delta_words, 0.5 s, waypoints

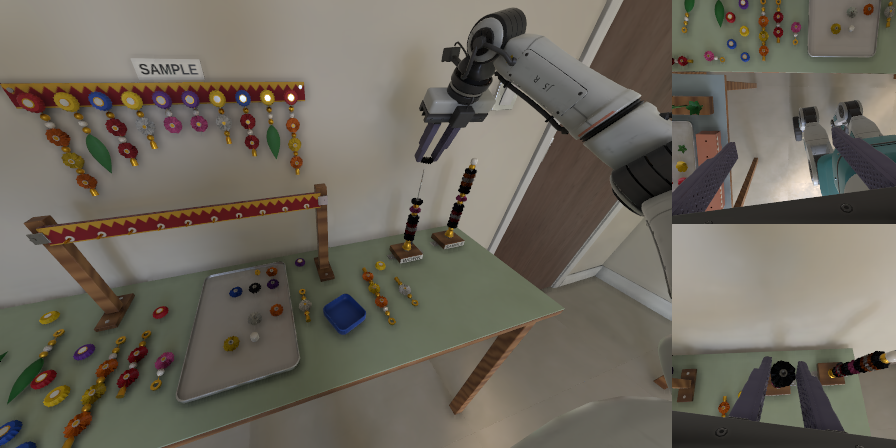R 238 172 587, -5 87 49, 99 0 10, 34. L -323 133 -32, 0 100 0, 90 0 43, 128. Head -26 33. Camera 511, 0 55 83, 100 0 0

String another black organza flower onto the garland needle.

R left 1 down 55 near 1 tipaway 0 close 2 L right 0 tipaway 0 E501500
